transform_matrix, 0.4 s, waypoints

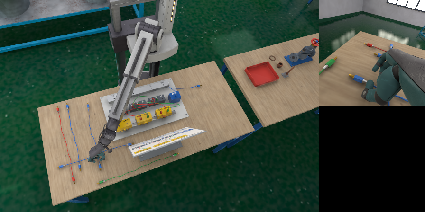R 691 -571 830, 44 -5 -90, -4 -100 3, 10, tips 17 27 104, 18 68 105, 6 36 87, -9 32 78, -19 32 71. Base. Camera 1043 -406 2276, -38 23 -90, 35 93 9
matrix: 0.896 -0.039 0.443 0.691 -0.020 -0.999 -0.048 -0.571 0.444 0.034 -0.895 0.830; gripper: 0.010; thumb: 0.017 0.027 0.104; index: 0.018 0.068 0.105; middle: 0.006 0.036 0.087; ring: -0.009 0.032 0.078; little: -0.019 0.032 0.071
base: 0.000 0.000 0.000

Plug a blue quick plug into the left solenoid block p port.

matrix: 0.896 -0.039 0.443 0.713 -0.020 -0.999 -0.048 -0.569 0.444 0.034 -0.895 0.814; gripper: 0.009; index: 0.017 0.068 0.105; ring: -0.009 0.031 0.078; little: -0.018 0.032 0.071
